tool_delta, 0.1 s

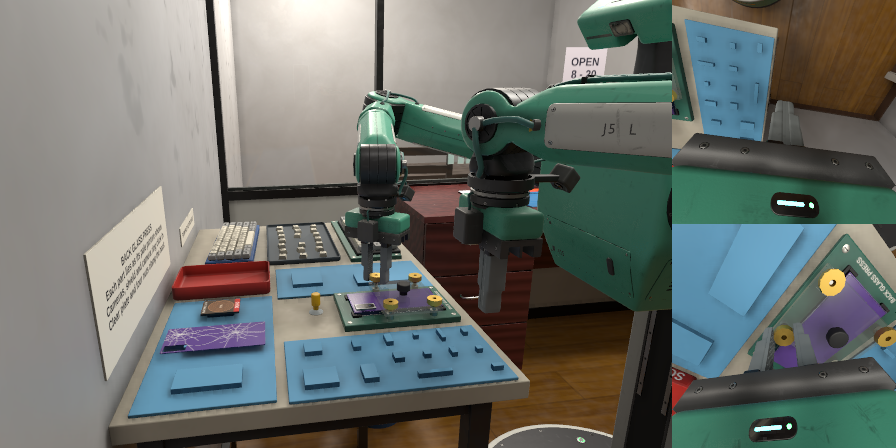R 72 330 809, 0 100 -1, 84 0 -54, 24. L 180 240 505, -1 100 0, 16 0 -99, 0. Base. Camera 377, 0 27 96, 100 1 0

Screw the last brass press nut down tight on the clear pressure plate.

R500500502500500552490 L500500500500500500501 B500500500
